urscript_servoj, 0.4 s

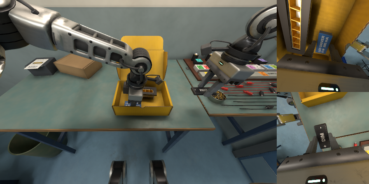R joints 109 70 -97 120 -74 91 -39, 365 -259 124, 0 14 -99, 100 -2 0, 37. L joints 109 10 -113 104 -76 75 -4, 369 20 33, 1 14 -99, -100 2 -1, 46. Torso joints 302. Base. Head -1 47. Camera 120 -1 375, 68 -1 -73, -2 -100 0
servoj([1.9064, 1.2159, -1.6856, 2.0865, -1.2842, 1.5807, -0.6729]) # right
rq_move(169) # right
servoj([1.9097, 0.1754, -1.9769, 1.8124, -1.3246, 1.3130, -0.0686]) # left
rq_move(148) # left
set_torso([0.302])
set_base([0.000, 0.000, 0.0000])
set_head([-0.0155, 0.8199])

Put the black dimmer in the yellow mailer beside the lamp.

servoj([1.8997, 1.1425, -1.6872, 2.1068, -1.2843, 1.5465, -0.5860]) # right
rq_move(177) # right
servoj([2.0697, 0.2882, -1.8732, 1.8682, -1.1714, 1.4457, -0.1343]) # left
